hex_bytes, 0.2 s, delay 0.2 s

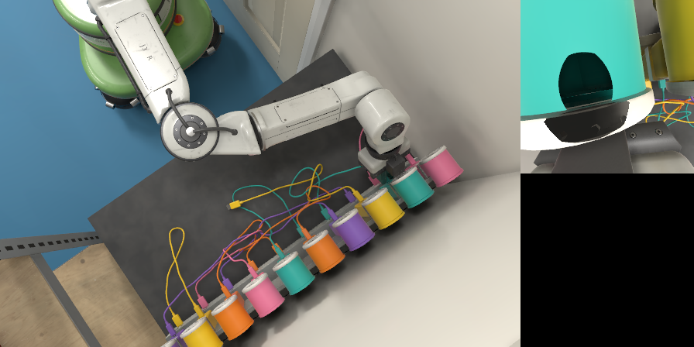R 278 986 95, 26 89 -37, -81 -1 -58, 10. Base. Camera 1124, 0 100 10, 100 0 0

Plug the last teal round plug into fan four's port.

7DA7FD7E8800800800FFF800800800
